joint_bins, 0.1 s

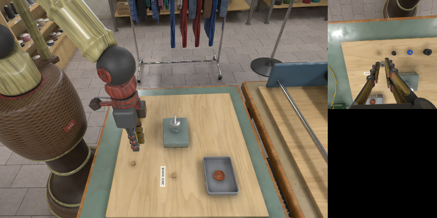R joints 5 17 29 91 0 42 -29, 599 -47 107, 0 -1 -100, -42 91 -1, 16. Torso joints 258. Camera 864 -332 623, -34 62 -71, 90 43 -6

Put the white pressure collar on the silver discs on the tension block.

121 130 125 123 128 134 135 23 128
